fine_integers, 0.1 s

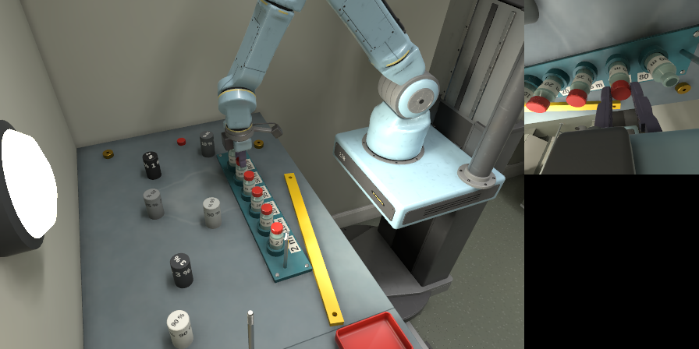R 476 -64 91, -4 -1 -100, 0 -100 1, 24. Camera 710 698 736, -27 -71 -65, -94 35 0
47606,-6416,9128,31262,-43,-612,2442

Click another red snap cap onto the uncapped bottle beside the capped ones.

47612,-6429,9528,31303,-26,-626,1482
